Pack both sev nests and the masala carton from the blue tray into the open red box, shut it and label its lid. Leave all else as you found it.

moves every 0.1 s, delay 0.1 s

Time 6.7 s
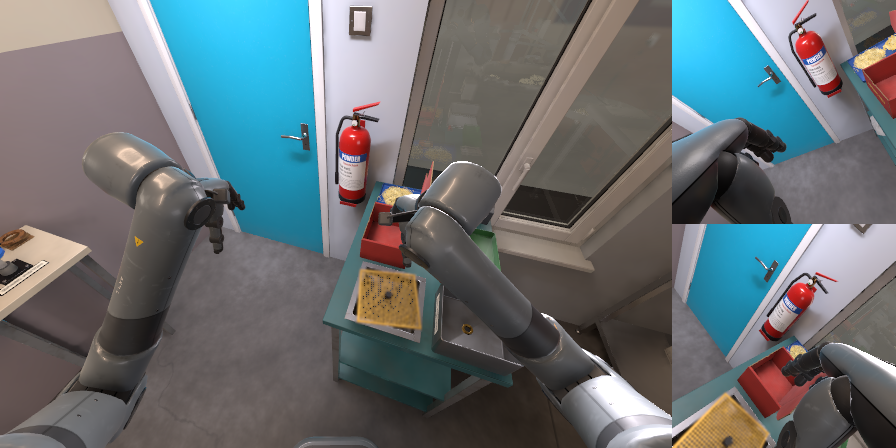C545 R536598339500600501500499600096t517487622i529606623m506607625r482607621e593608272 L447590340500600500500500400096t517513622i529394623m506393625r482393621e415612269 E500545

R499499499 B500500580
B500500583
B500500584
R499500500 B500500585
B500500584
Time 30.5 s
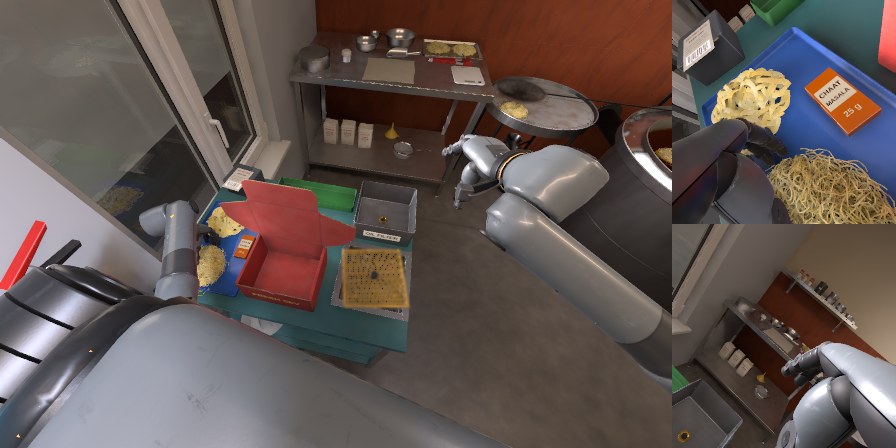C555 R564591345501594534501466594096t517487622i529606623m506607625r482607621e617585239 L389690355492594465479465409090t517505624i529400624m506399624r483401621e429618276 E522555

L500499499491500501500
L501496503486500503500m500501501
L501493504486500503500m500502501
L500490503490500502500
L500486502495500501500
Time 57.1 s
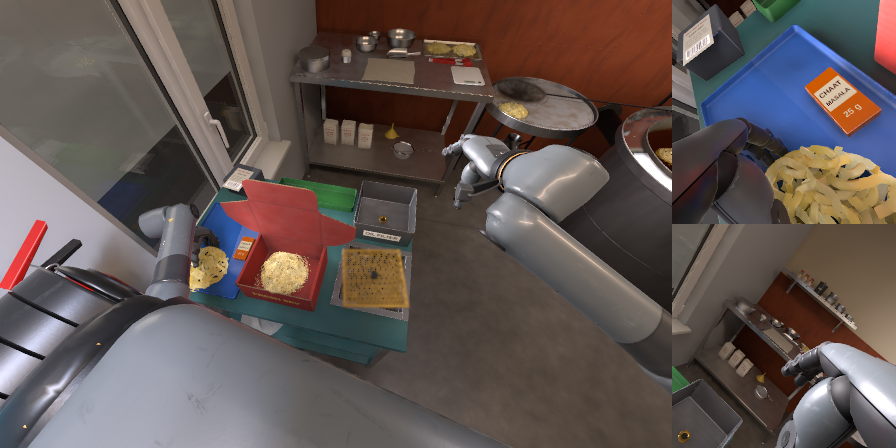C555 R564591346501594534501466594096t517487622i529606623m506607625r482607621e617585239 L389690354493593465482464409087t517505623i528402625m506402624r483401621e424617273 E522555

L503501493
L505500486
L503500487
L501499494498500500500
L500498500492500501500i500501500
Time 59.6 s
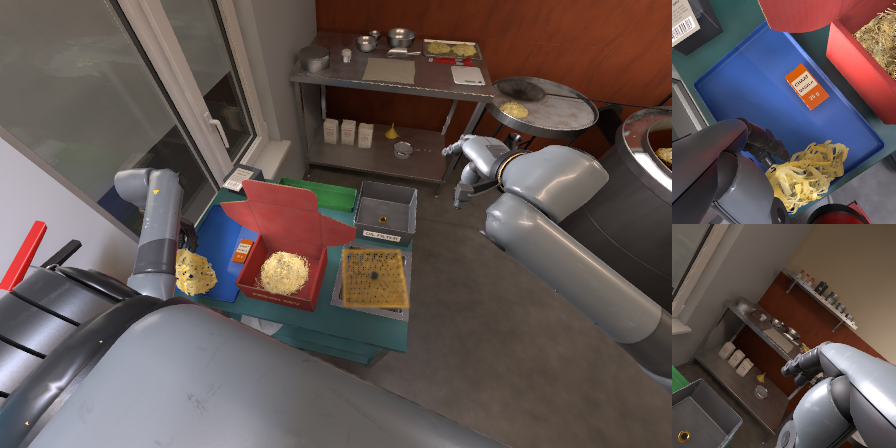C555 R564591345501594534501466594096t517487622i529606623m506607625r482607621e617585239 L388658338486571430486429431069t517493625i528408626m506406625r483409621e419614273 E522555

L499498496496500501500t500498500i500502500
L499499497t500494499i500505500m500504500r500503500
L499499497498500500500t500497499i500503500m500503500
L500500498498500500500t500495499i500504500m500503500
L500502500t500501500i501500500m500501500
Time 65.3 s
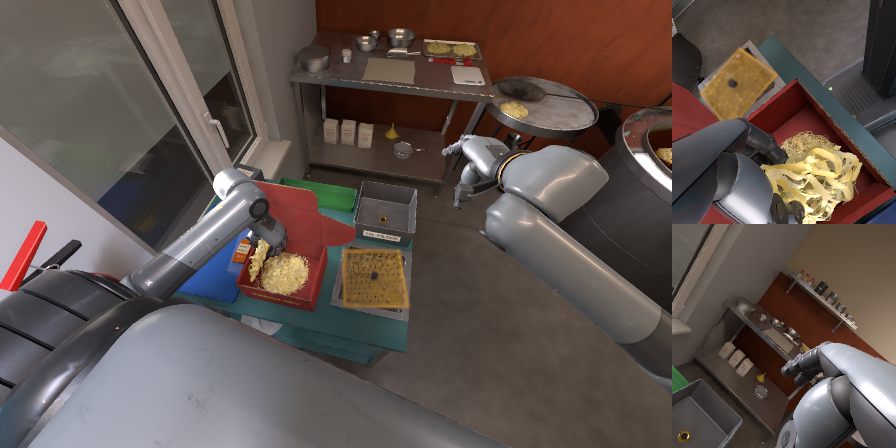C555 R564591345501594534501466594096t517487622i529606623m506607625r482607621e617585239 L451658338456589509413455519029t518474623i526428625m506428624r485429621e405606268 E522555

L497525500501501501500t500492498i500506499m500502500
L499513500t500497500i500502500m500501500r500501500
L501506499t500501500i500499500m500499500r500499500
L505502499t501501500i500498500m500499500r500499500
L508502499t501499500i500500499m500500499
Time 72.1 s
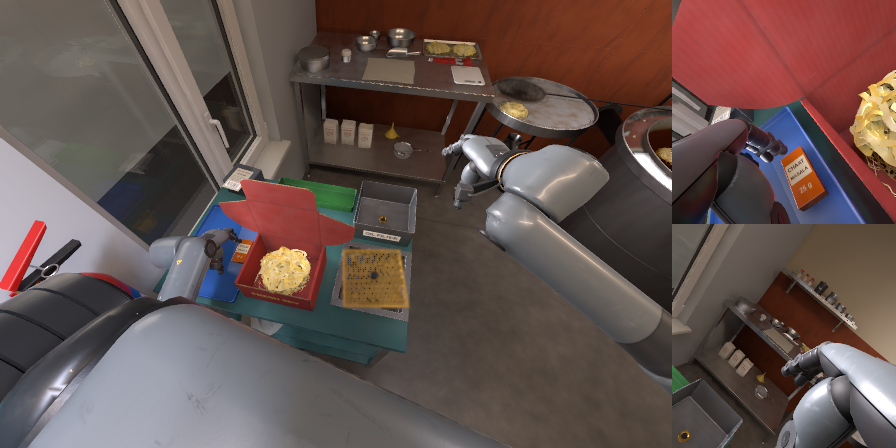C555 R564591346500594534501466594096t517487622i529606623m506607625r482607621e617585239 L417681348500600500481500402096t517512622i529398625m506393625r482393621e425617241 E522555

L502509506
L502501501
L502500499500500500500
hold
hold
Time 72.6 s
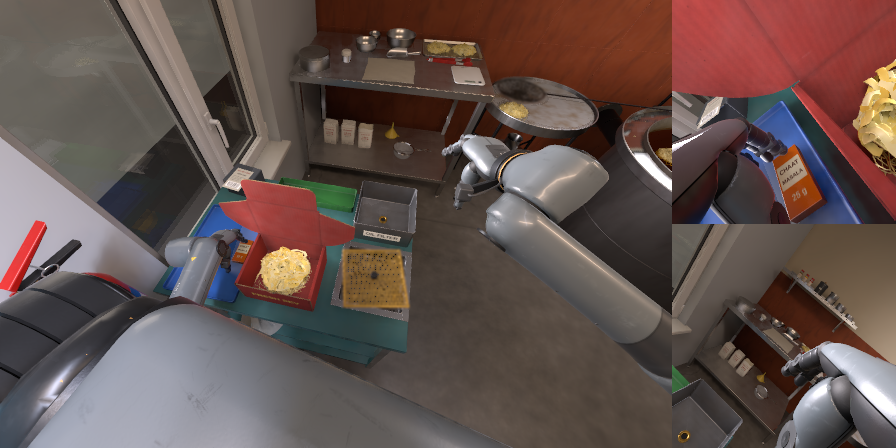C555 R564591346500594534501466594096t517487622i529606623m506607625r482607621e617585239 L418686351500600500481500402096t517512622i529398625m506393625r482393621e426617243 E522555

L500500501
hold
hold
hold
hold
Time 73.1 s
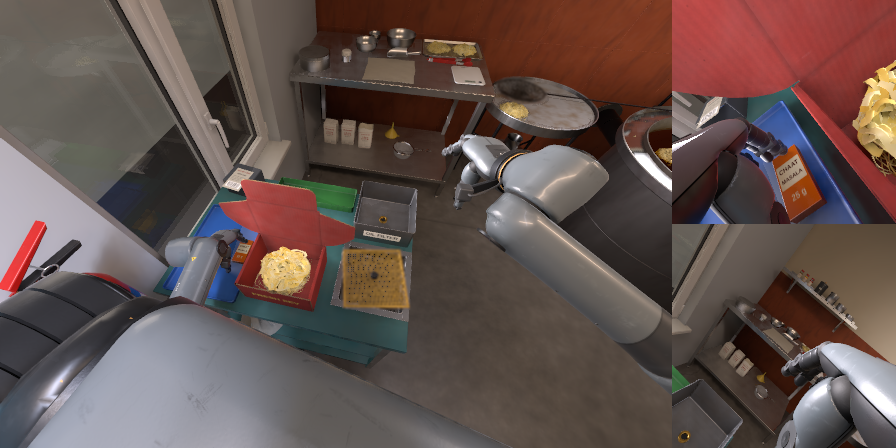C555 R564591345501594534501466594096t517487622i529606623m506607625r482607621e617585239 L418686351500600500481500402096t517512622i529398625m506393625r482393621e426617243 E522555

hold
hold
hold
L503508515t500499501i500497499m500502500r500502500
L506516528
L505518523
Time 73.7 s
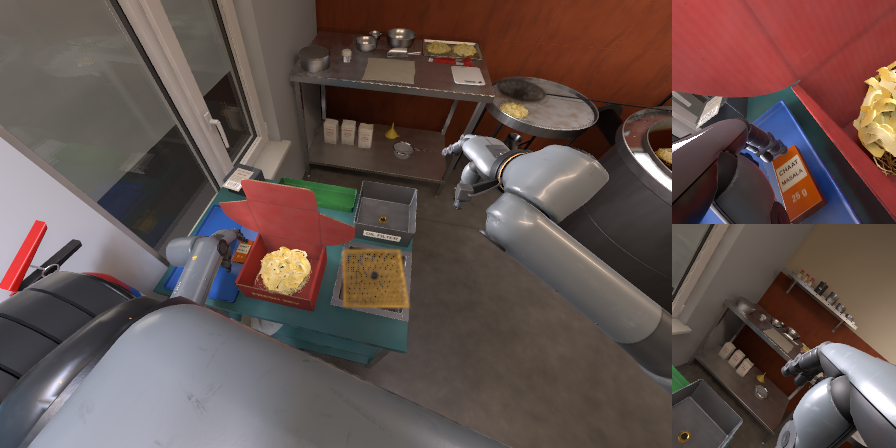C555 R564591346501594534501466594096t517487622i529606623m506607625r482607621e617585240 L419688356500600500481500402096t517512622i529398625m506394625r482394621e426619250 E522555

L502517509
L500510501
L500502499
hold
Lt500499500i500501500m500502500r500502500
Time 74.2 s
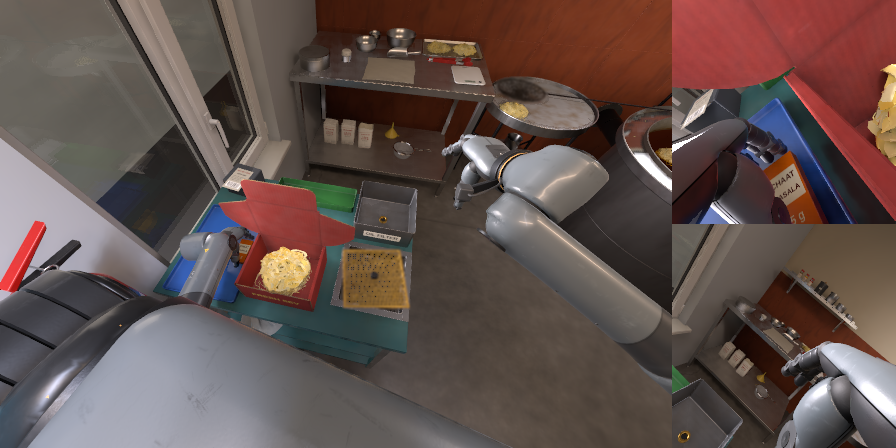C555 R564591346501594534501466594096t517487622i529606623m506607625r482607621e617585239 L420694360500600500481500402096t517511622i529397625m506395625r482395621e427619253 E522555

Lt500494501i499507500m500508500r501508500
Lt500491501i499510500m500512500r501511500
Lt500492501m500510500r501510500
Lt500498501i500495500m500505500r500504500
Lt500492502i500500501m500499500r500503500
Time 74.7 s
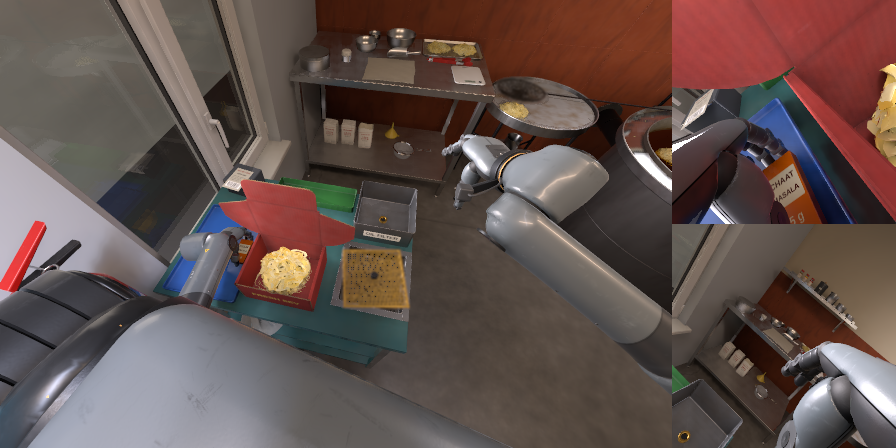C555 R564591345501594534501466594096t517487622i529606623m506607625r482607621e617585239 L420694359500600500481500402086t517507623i528405625m506404625r483407621e427619253 E522555

Lt500486502i500505500m500501500
Lt500482502i499509500m500503500
Lt501485502m500506500
Li499508501
Lt501487502
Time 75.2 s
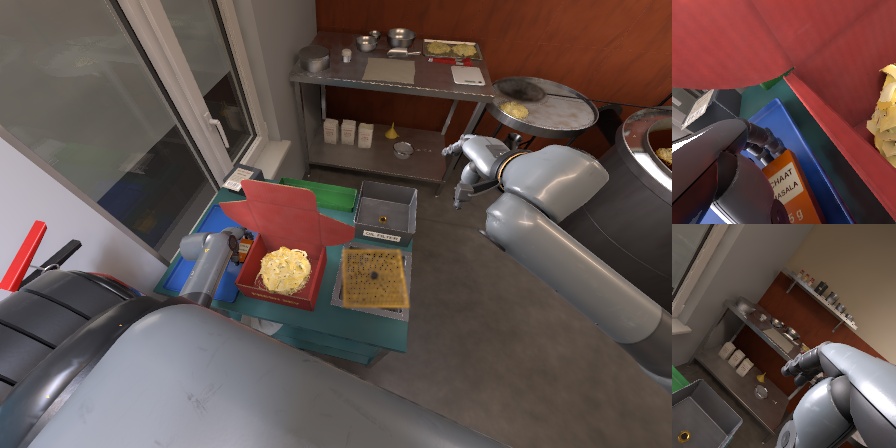C555 R564591345501594534501466594096t517487622i529606623m506607625r482607621e617585239 L420694359500600500481500402085t516504624i528403625m506402624r483408621e427619253 E522555

hold
hold
R479501497t500505501i499495501m500494500r500495500 L499485494
R457503494t500511502i499489501m500489500r501489500 L497468487
R447502492i499488501m500488500r501488500 L495457481
R447502491t500512500i499488500m500488500r501489500 L495454477
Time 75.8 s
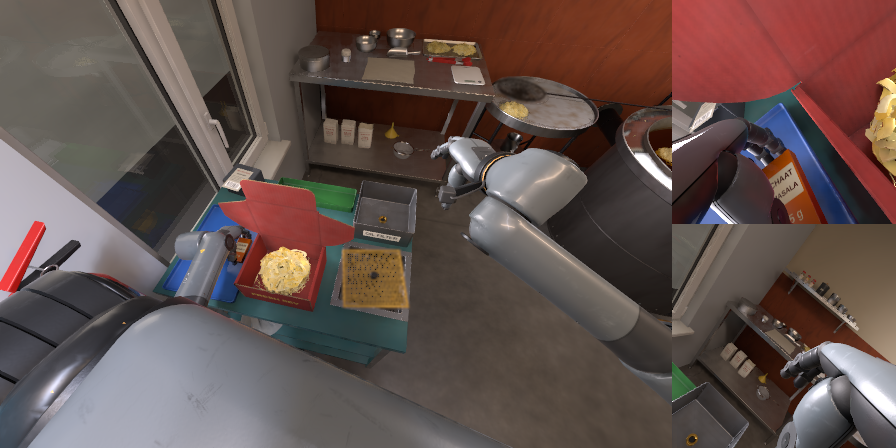C555 R552592344500594534502466594087t517495624i528597625m506599625r483599621e611589246 L419685356500600500481500402085t516504624i528403625m506402624r483408621e425617245 E522555

R448503492t500511500i499488500m500488500r501488500 L499452475
R449504493t500510500i499489500m500488500r501488500e474506530 L506455476500501500500e499492472
R450503493t500512500i499488500m500488500r501488500 L523467479500505500500
R450503493t500512500i499488500m500488500r501488500 L540481483499509500500e498493483
R450504493t500510500i500495500m500495500r500495500 L550492486499511500500e493492488
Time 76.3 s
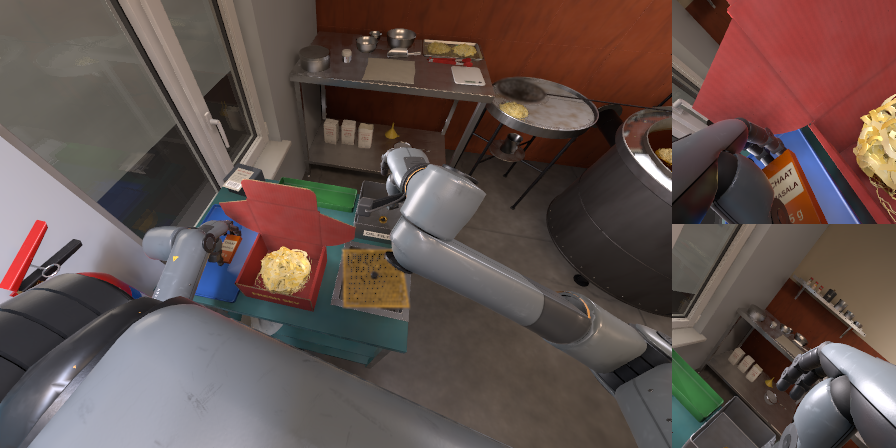C555 R524593340500594534502466594052t517511624i526579625m506581625r484581621e596593263 L425663344500600501476501403085t516504624i528403625m506402624r483408621e424613231 E522555

R449504494t500503500i500496500m500495500r500495500 L552498488499511500500e499496492
R449504499501500500500t500502500m500497500r500497500 L553501489500511499500
R451506506502500500500t500499500i500499500m500499500 L552505490500510499500
R455510515504500500500t500508499i500494499m500498499 L541519492500508500500e498500501
R458512524505501500500t500502500i500499500m500499500 L527534494500505500500e495500504
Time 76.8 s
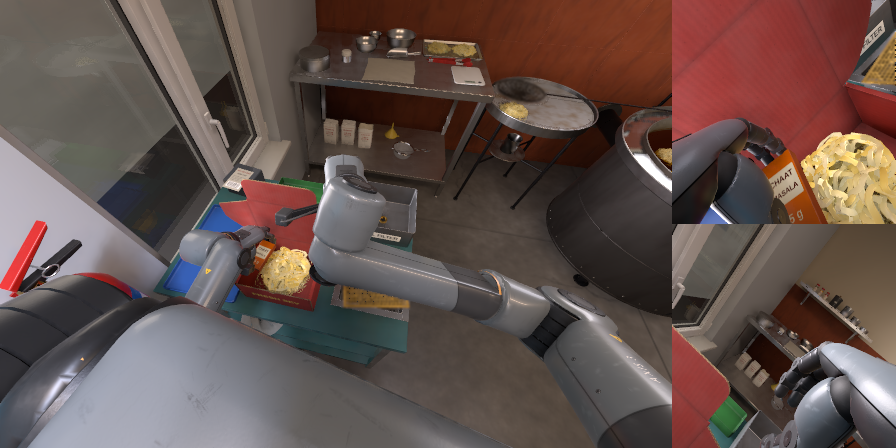C555 R497596340501593536502464593040t517518624i526574625m506574625r485574621e575594275 L453664337500600501458500409085t516504624i528403625m506402624r483408621e425613229 E522555

R460513530506502500500t500506499i500497499m500498499 L512537497
R463512529506502500500t500499500i500502500m500500501e469491513 L503530499t501491501i499506501m500505500
R478508518i500502500 L499517500t500497500i500502500m500502500
R494502506502500501500 L500505499t500501500i500499500m500499500r500499500
Li500498500m500498500r500498500
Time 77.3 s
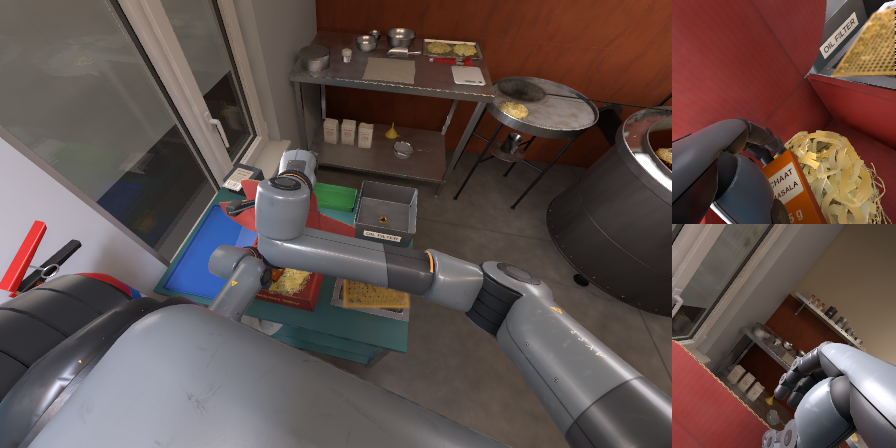C555 R481602352503590543504457590035t517521623i526572624m506573625r485573621e563590280 L457678336500600500455500411086t516505623i528403624m506402624r483408621e427613230 E522555

Lt500501500i500498500m500498500r500497500
Lt500501500i500498500m500498500r500497500
Lt500503499i500497500m500497500r500497500
Lt500502500
R500500500 Li500498500m500498500r500495500
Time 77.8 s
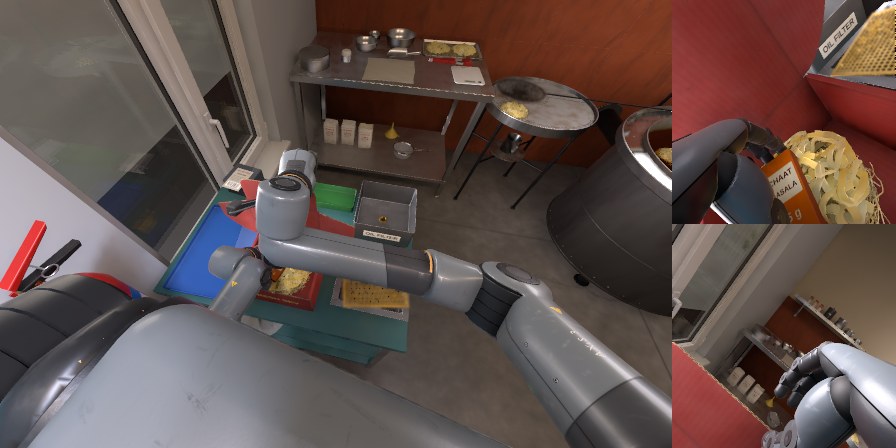C555 R481601352502590544504456590036t517521623i526573624m506573625r485573621e563590280 L457678336500600500455500411093t516508623i529398624m506398624r483404621e426613230 E522555

Lr499493500
Lt501500500
hold
hold
Li500501500
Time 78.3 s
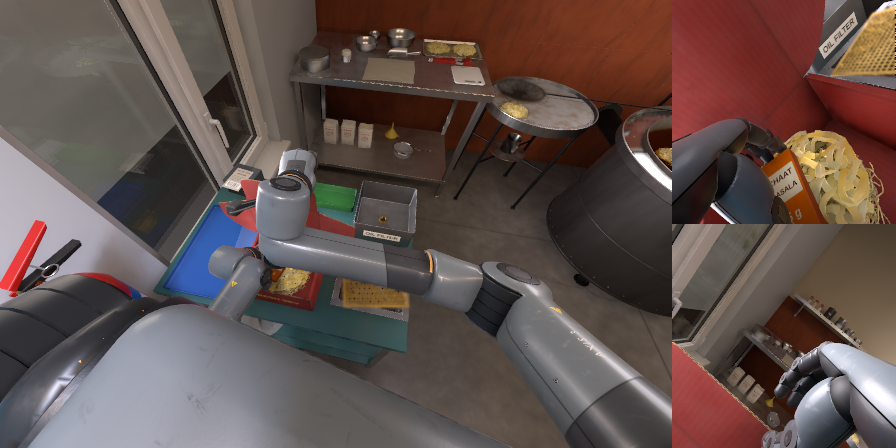C555 R481601352502590544504456590036t517521623i526573624m506573625r485573621e562590281 L457678336500600500455500411096t517509623i529397624m506397624r482397621e426613230 E522555

hold
hold
R501503505 L494478499t500495500i500504500m500504500r500502500
R501506509t500502500i500498500m500498499r500498500 L486458499t500493500i499506500m500506500r500504500
R500512507t500505500 L470460498500497500500t500493500i499506500
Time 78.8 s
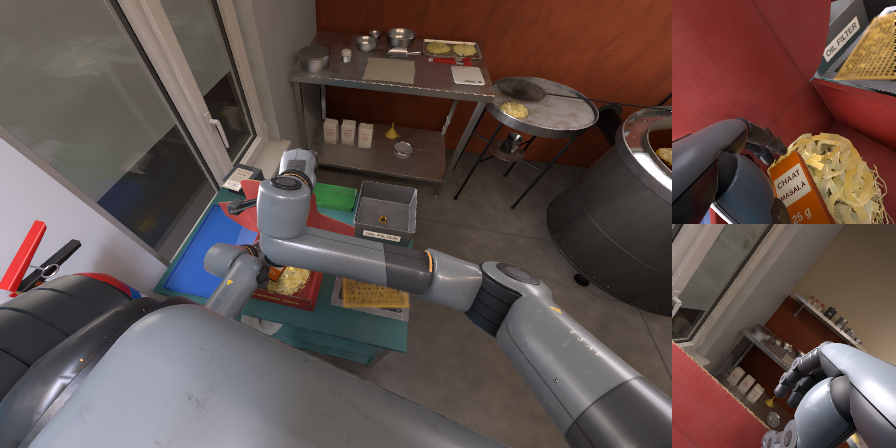C555 R481603354502590544504456590035t517521623i526573624m506573625r485573621e562590281 L454669336499600501455500411087t517505623i528402625m506400624r483399621e422611229 E522555

R499518502t500501500i500499500 L456472499499494500500t500494500i499506500m500506500r500504500
R499521500t500505499i500498500m500498500 L449480501499493500500t500493500i499506500m500506500r500504500
R500521500t500501500r500498500 L451484504500494500500t500493500i499506500m500506500r500504500
R501523500t500503500m500500501e502504497 L462489506500496500500t500493500i499506500m500505500r500504500
R501524500t501510498i500495499m500498499r500498500 L474494507t500493500i499506500m500505500r500504500
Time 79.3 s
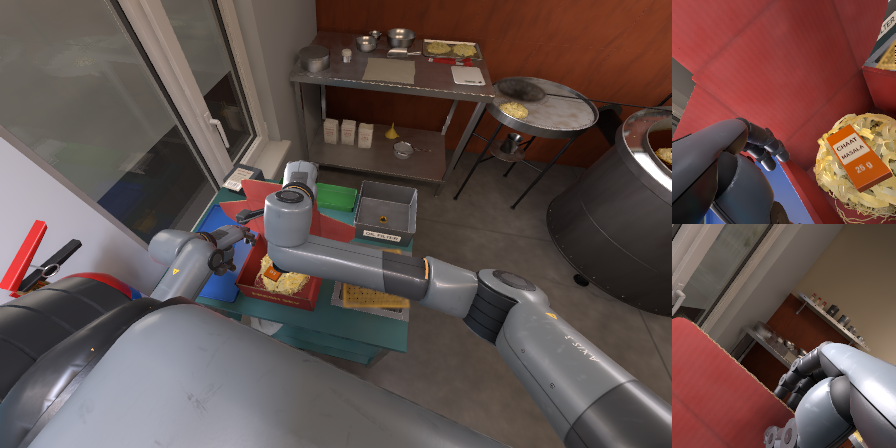C555 R481614355502590544504456590028t517526623i526570624m506570625r485570621e563593279 L431658337500600500465500406068t517495623i527411624m506409624r483405621e413604227 E522555

R501525500t500501500i500499500m500499500 L480496508t500494500i499506500m500505500r500504500
R501524500502500500500t499497501 L481496508t500495500i499506500m500505500r500504500e493498507
R500515499511500500500 L480497509t500496500i499505500m500505500r500504500
R500507498520500499500 L480497510t500496500i499505500m500505500r500504500
R501506496524500499500t500498500e503503497 L481497510t500496500i500505500m500505500r500505500
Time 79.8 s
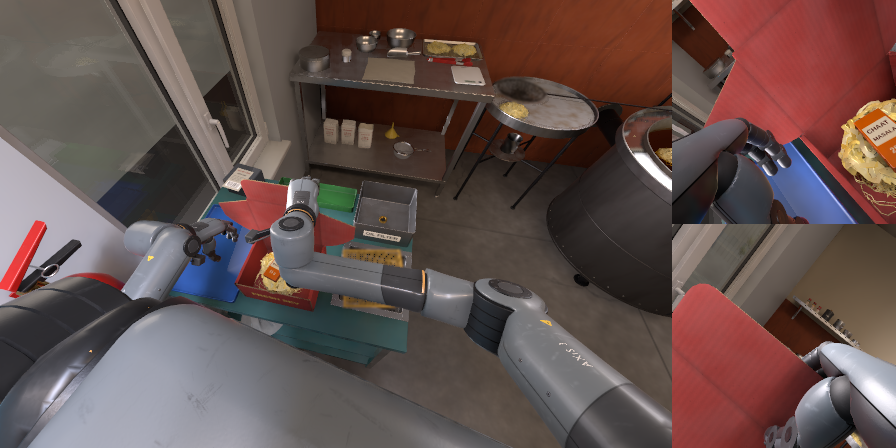C555 R481622355503582557504443582028t517525624i526569624m506570624r485569621e564596276 L420657342500600500465500406052t517487623i527420624m506417624r484411621e408603231 E522555

R501507496525500499500e500502498 L481497510t500496500i500505500m500505500r500505500
R501509498526500499500e495503498 L482498511t500497500i500505500m500505500r500505500
R502511499526500499500 L482498512t500497500i500505500m500505500r500505500
R503513499526500499500t501502499e485510493 L485498513t500497500i500504500m500505500r500505500
R502513499526500498500t501499500i500501501m500503500r500503500e481515487 L487497514501500500500t500497500i500504500m500505500r500505500
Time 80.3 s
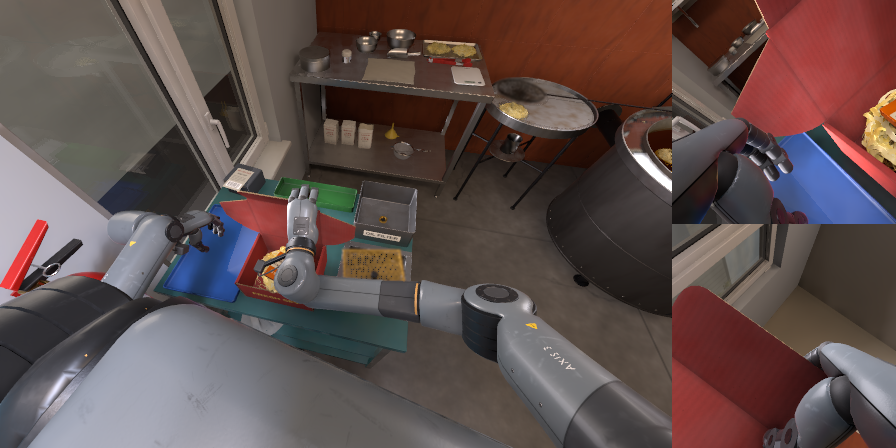C555 R480624354504547588503412547030t517524623i526571625m506569624r485569621e560599274 L410655348500600500465500406040t517482623i526427624m506424624r484419621e403602238 E522555

R502512499525499499500t500498500e479516484 L491498513501502499500t500497500i500504500m500504500r500505500
R502511498522498499500t500496500i500502500m500503500r500504500e479513485 L495498511501503499500t499497500i500504500m500504500r500505500
R502511497515496499500t500495500i500504499m500504500r500504500e486509490 L497498510501504500500t499497500i500504500m500504500r500505500
R502510497508495500500t500498500i500502499m500501500r500502500e494506494 L498499509501504500500t500497500i500504500m500504500r500505500
R502511497504495501500t500495500i501506500m500505500r500505500e499504495 L499499510501504500500t500496500i500504500m500504500r500505500
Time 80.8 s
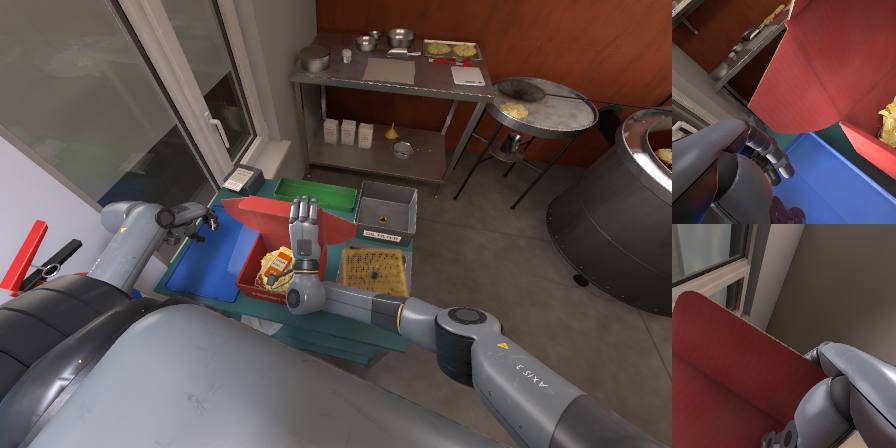C555 R480629352500517599500401517039t517519623i526575625m506574625r485574621e552605268 L407655353501600501460502409029t517478623i525433624m506431624r485427621e401601243 E522555

R502512497501495501500t500497500i500503500m500503500r500503500e501504495 L500498511501504500500i500504500m500504500r500505500
R502512497500495500500t500493500i501507500m500506500r499506500e502504495 L500498511501504499500t500496500i500504500m500504500r500506500
R502511497500496500500t500497500i500503500m500502500r500502500e502504495 L500499511501503499500t500496500i500504500m500504500r500506500
R501511497500497500500t500493500i501508500m500506500r499506500e501505495 L500499512501503500500t500496500i500504500m500504500r500506500
R503509496498497500500t500502500i500502500m500499500r500497500e506505495 L500499511501504500500t500496500i500505500m500504500r501506500
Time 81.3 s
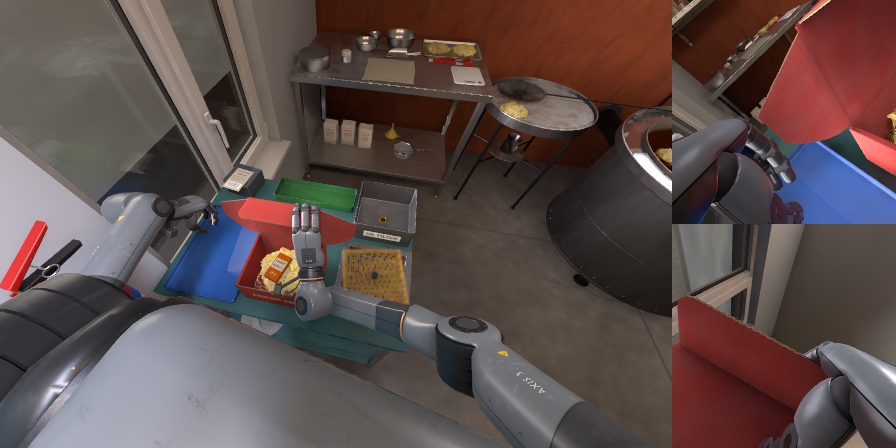C555 R479634350492516598499401516053t517513623i527584625m506581625r484581621e553607265 L407654359502600503454503412018t517473623i525439625m506437624r486435621e399600249 E522555

R515500492494496500500t500510500i500495500m500496500r500499500e533506492 L501499510501504499500t500496500i500505500m500504500r501506500
R527489486491495499500t501524496i499485499m500489498e557503489 L500499509501503499500t500496500i500505500m500504500r501506500
R537484484488495498500t502528494i499482498m500488498r500496499 L502498509501503500500t500496500i500505500m500505500r501506500
R543487484483496498500t503532488i498477496m500487497r500494499 L502498510501503500500t500496500i500505500m500505500r501506500
R545491486478497497500t503524490i499482496m500492498r500494499 L501499511501504500500t500496500m500505500r501506500
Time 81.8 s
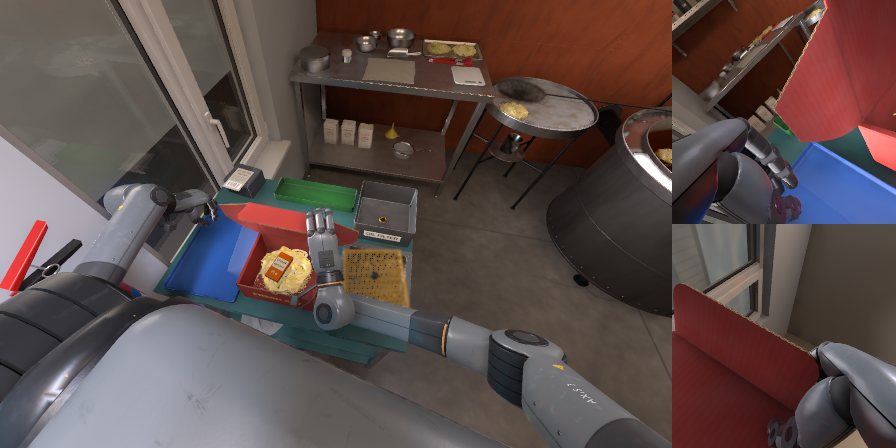C555 R493631343486536592494407536012t519542618i526568623m506571623r485578621e579607259 L407654364503600504448505415005t517467623i524447625m506444624r487445621e398600255 E522555

R543497489476497496500t502520491i499482495m500487497r500494500e557482480 L499499511502504500500t500496500m500505500
R540502493475497496500t501511496i499488497m500489498r500495500e547479483 L499499510501504499500t500496500
R537509498474498495500t497478510i500506503m500503503r500498501e537479487 L499499511501504499500t500495500
R535515502474499495500t498482510i500504503m500502504r500496501e528478494 L499499512501503500500t500495500
R533520506474499495500t498485508i500502502m500501503r500496500e521477502 L501499512501503499500t500495500
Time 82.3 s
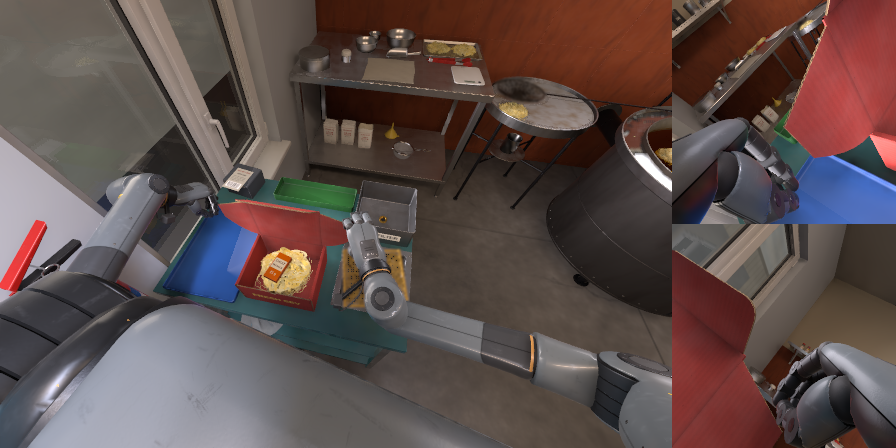C555 R514635339487576564485435574007t517540621i525564624m506565624r485571621e603596251 L407653371504600506442508419000t517461624i524448625m506449624r487449621e398599262 E522555

R530523509474499494500t499497503i500498501r500495500e515475510 L501499509501503499500t500497499i500503499m500501500
R526524511474500494500t500503501i500496500m500495500r500495500e510473518 L500499505501502500500t501492497i500506498m500503499
R520522510477500495500t500504500i500495500m500495500r500495500e504474522 Lt501497499i500503499m500501500
R512516509483500496500t500505500i500495500m500495500r500495500
R504511509488500497500i500495500m500495500r500495500
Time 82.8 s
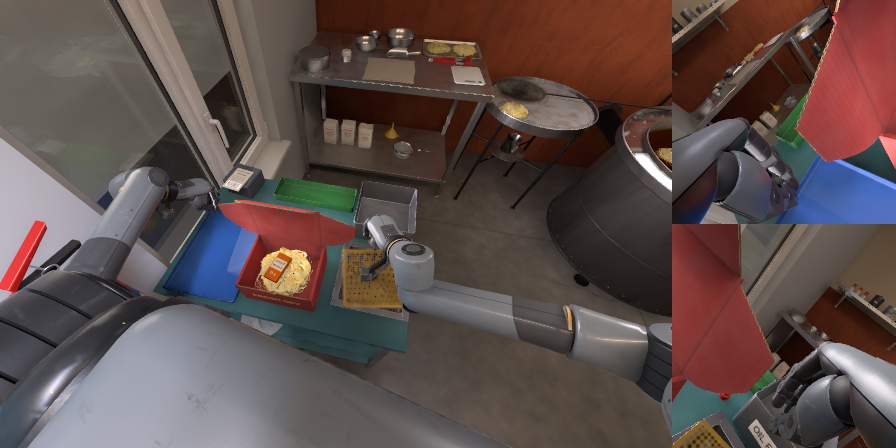C555 R527648343494596527479473594002t517540624i525559625m506558624r486563621e608584259 L407653373505600507439509421000t517460624i524448625m506449625r487449621e398599265 E522555

R500509510490501498500i500495500m500495500r500495500 Lm500501499
R499509512491501498500i500495500m500495500r500495500 Li500503499
R497510512491500498500t501503499m500499500r501494500
R497509510492500498500t503520492i499489495m500495497r501493500
Rt505534483i499481491m500491495
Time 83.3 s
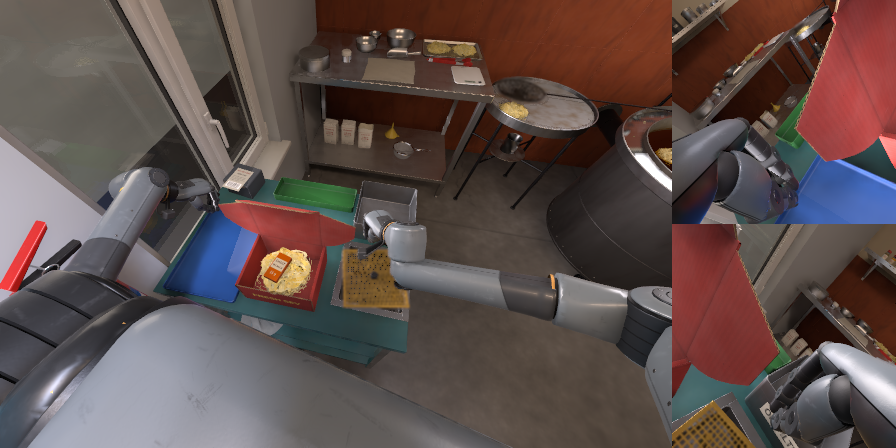C555 R526653348498600510479490597000t517544623i524553625m506553624r487555621e602579268 L407653373505600507439509421000t517460624i524448625m506450624r487449621e398599264 E522555

R500500501499500500500t505531484i499483491
Rt504521490i499487494m500494497
R501499500500500500500t503512494i499492496m500496498
Rt501504498i500497499m500499500
R500500500t500498499i500499500m500501500
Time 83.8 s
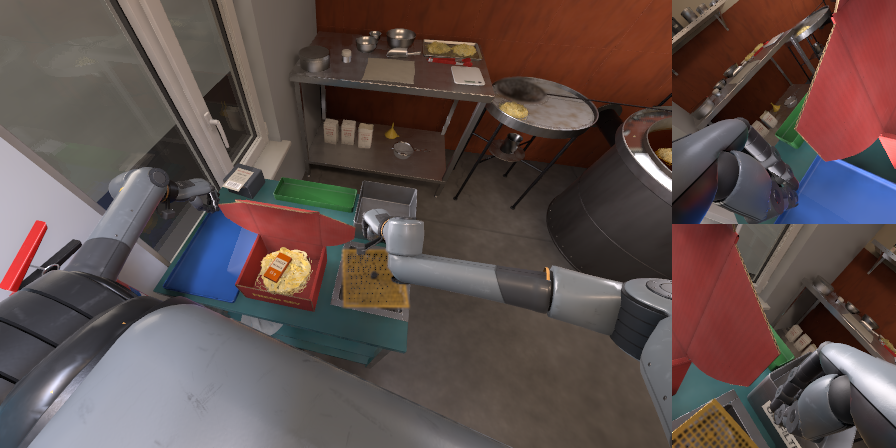C555 R526653349498600509479491597000t516546622i524555624m506553624r487551621e602579269 L407653373505600507439509421000t517460624i524448625m506450624r487449621e398599265 E522555

R497500501i500499500 L503501499
R491499503500499500500i500499500 L512500496500499500500
R486498503 L517500493
R487498500500499500500e492499508 L515499492500499500500
R488499495t500501500 L510500490
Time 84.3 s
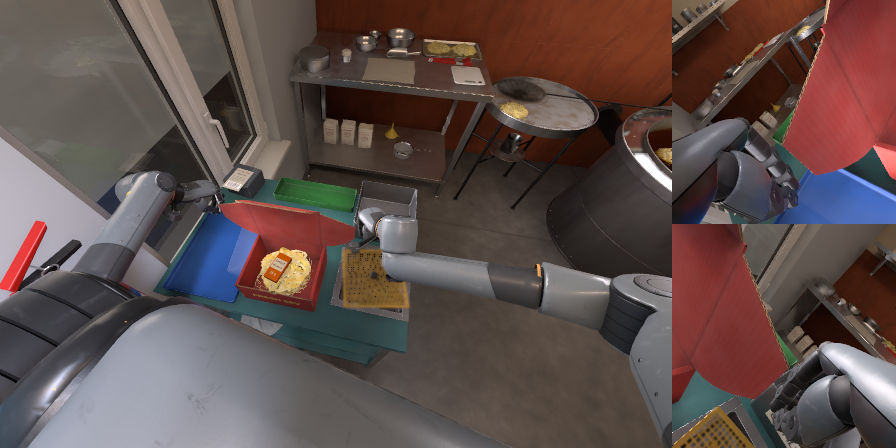C555 R521653349498600508478492597000t516544622i524555625m506554624r487551621e599579272 L412653371505600507440509420000t517460624i524448625m506450624r487449621e398600261 E522555

R488500488m500499500 L507500485
R488501483 L505500480
R487500481t500502500i500499499 L505500478
R485499482t500503500i500498499r500497500 L506500478
R484500483e495504501 L508500479i500505499m500502500r500504500
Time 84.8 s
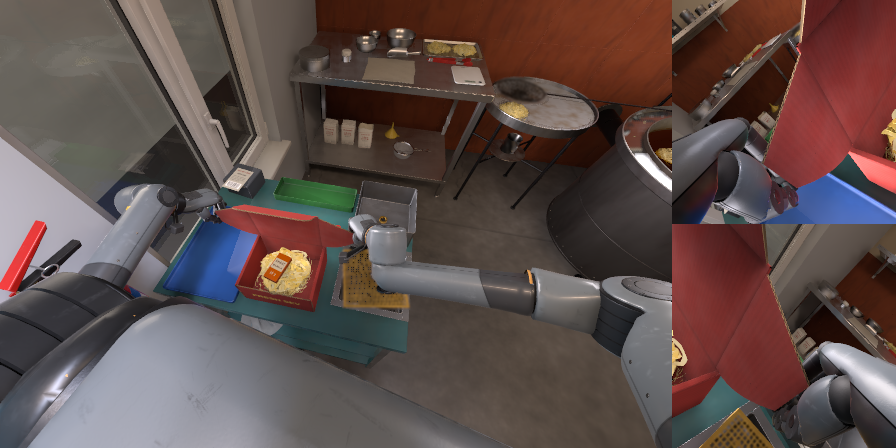C555 R514653341498600508478491597000t515543623i524555625m506553624r487551621e598582271 L415653361505600508441509420000t517460624i524448625m506450624r487449621e398600251 E522555

R482500486t501506498i500496499m500498499 L511500480t501496499
R478499488t505523490i499488495m500494497 L516500481t503490497i499507498m500503499
R474500490t509538480i498481491m500490495 L521501482t504484494i499507497m500503498
R473500494t510540477i498480490m500488494 L523502484
R472500498t509536479i498481490r500503500 L524501487t503488496i500503498m500501499r500496500
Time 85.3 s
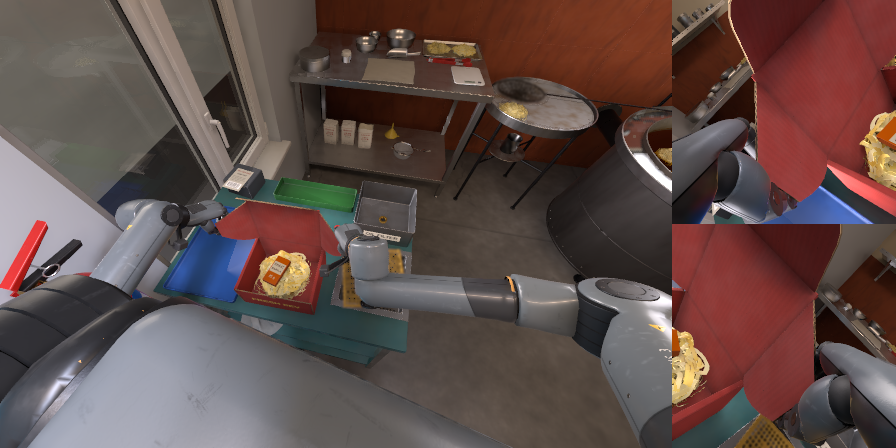C555 R504653335498600508477491597000t513548621i524550623m506555625r487549621e592586273 L423653351505600508441509420000t515460623i524451624m506451624r487453621e401600241 E522555

R471500500r500499500e477504512 L526501490t503487496i499507497m500504499r500500499
R471500502r500499500 L528501491t503491497i500504498m500501499r500497500
R471499505t510531480m500485492r500502500 L529501493t503490497m500502499r500498500
R473499506r500503500 L527501495
R479499506 L523501497t503488496i500506498
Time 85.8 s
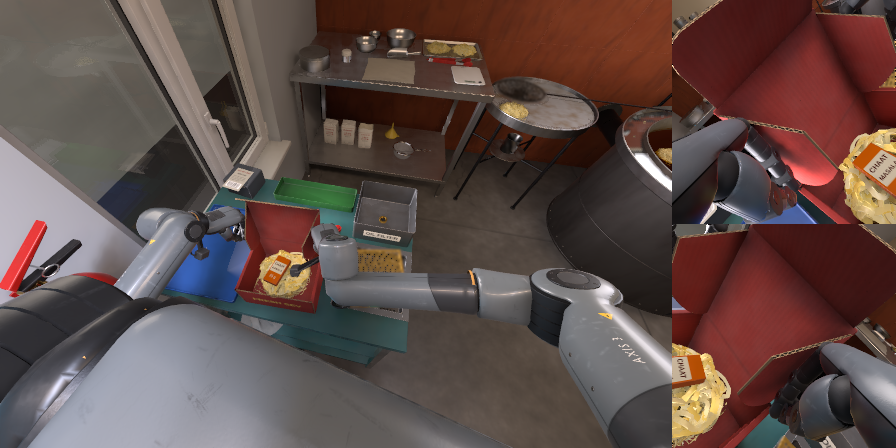C555 R489653337497600508478491597000t513550621i524548623m506556626r487551621e580588278 L437653346506600508441509420000t515459623i524450624m506450624r487449621e405603237 E522555

R486500505 L517500498m500503498
R493500503 L509500499i499507497
Rt509529481i499485492m500486493 Lt502490497i500506498m500502499
Rt508523486i499489494m500488494 Lt501498499i500501499m500499500
Rt507516491i499493497m500491496
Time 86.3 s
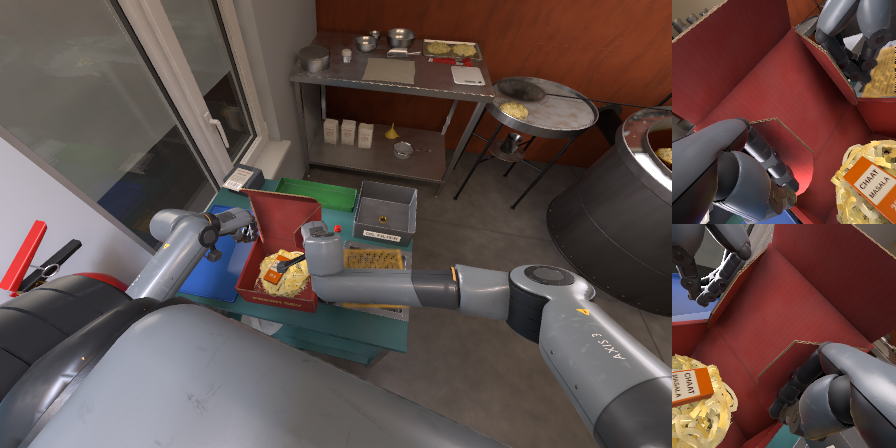C555 R485653338498600508478491597000t513550621i524548623m506556626r487552621e576589279 L441653346505600508441509420000t515459623i524450625m506450624r487449621e406604237 E522555

Rt506509495i500498499m500494498 Lt501498499i500500499
Rt505502498i500502501m500497499 Lm500501500
R503500500t504498499i500504502m500499500r500502500 L498500500t501499499i500499500m500499500r500498500
R509499498500499499500t503486501i501515503m500510501r499510501 L492499500t501510501i501488502m500489502r499490501
R514498496500498499500t500469502i502525503m500523502r498521501e515494499 L486498500499499500500t501525501i502474502m500478501r498479501
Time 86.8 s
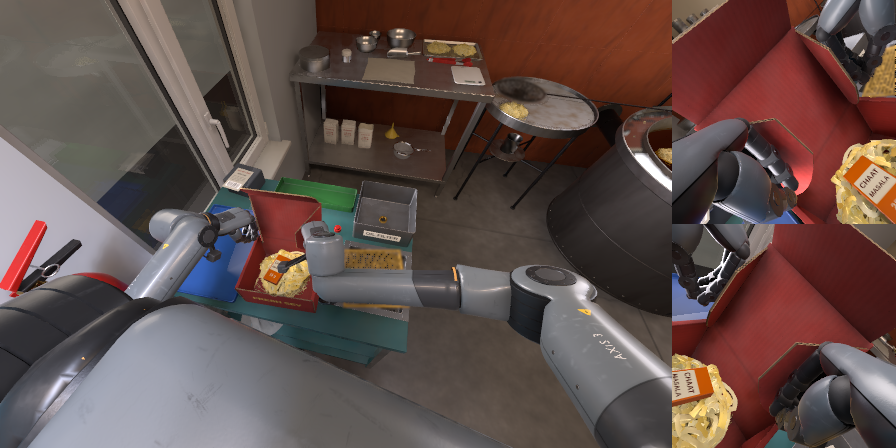C555 R487652338498600508477491597000t515544621i524554625m506557626r487554621e577589278 L440652346506600508441509420000t516461623i524446625m506447625r487446621e406604237 E522555

R517498495500498500500t499463501i503535502m500525500r497530500e517493498 L483498499t501530501i503471501m500469500r497470500
R517497496t501472500i503526499m500516499r498523499 L483497499500499501500i502479499
R516497498500499500500t502486500i502518497m500511499 L485496501500498501500i502483497
R514496499500499501500t502496500i501509496m500506499 L487495503500498499500i501488497r500495499
R512494501500500504500i501505497 L488494505499498496500i501491498
